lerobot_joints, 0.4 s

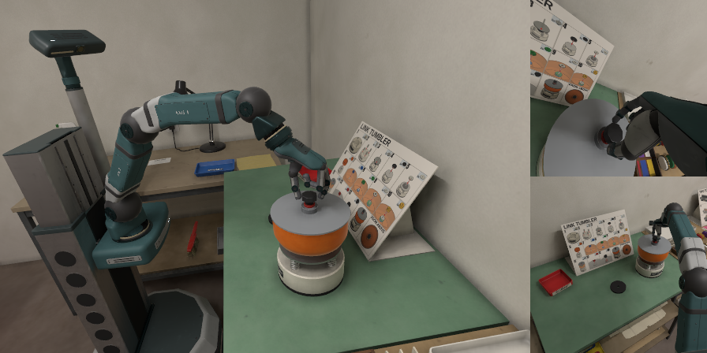R joints 29 26 60 57 0, 637 -298 237, 0 0 -100, 88 -48 0, 20, tips 7 24 125, 23 73 126, 6 45 70. Torso joints 413. Camera 520 -872 575, 3 90 -44, 99 -7 -8
{"j1.pos": 28.6, "j2.pos": 26.3, "j3.pos": 59.8, "j4.pos": 56.8, "j5.pos": 0.0, "grip.pos": 21, "thumb_x.pos": 7.1, "thumb_y.pos": 23.8, "thumb_z.pos": 124.7, "index_x.pos": 23.3, "index_y.pos": 72.6, "index_z.pos": 125.5, "middle_x.pos": 6.4, "middle_y.pos": 44.6, "middle_z.pos": 69.9, "t1.pos": 412.7}

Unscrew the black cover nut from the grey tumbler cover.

{"j1.pos": 28.7, "j2.pos": 26.3, "j3.pos": 59.8, "j4.pos": 56.8, "j5.pos": 0.0, "grip.pos": 2, "thumb_x.pos": 17.2, "thumb_y.pos": 41.5, "thumb_z.pos": 119.7, "index_x.pos": 16.4, "index_y.pos": 53.9, "index_z.pos": 121.5, "middle_x.pos": 6.4, "middle_y.pos": 44.6, "middle_z.pos": 70.1, "t1.pos": 412.6}
